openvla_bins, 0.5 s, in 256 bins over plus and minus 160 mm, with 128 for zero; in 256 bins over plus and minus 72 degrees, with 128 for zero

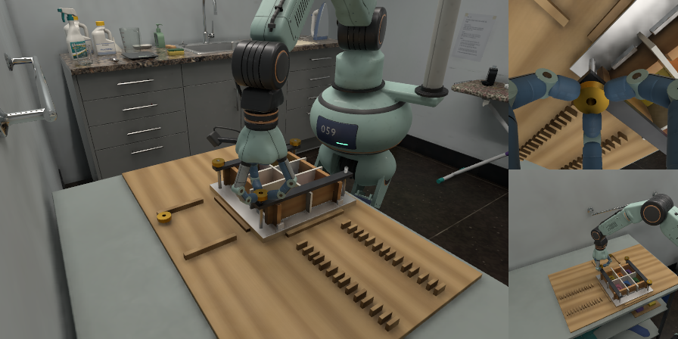R 13 54 649, 1 88 47, 70 -34 63, 24, tips 0 -21 132, 17 9 132, -18 9 132. Base. Camera 446, -1 -89 -46

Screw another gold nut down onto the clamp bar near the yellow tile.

130 131 130 129 203 168 17 128 128 128 128 128 128 128 128 128 128 128 128
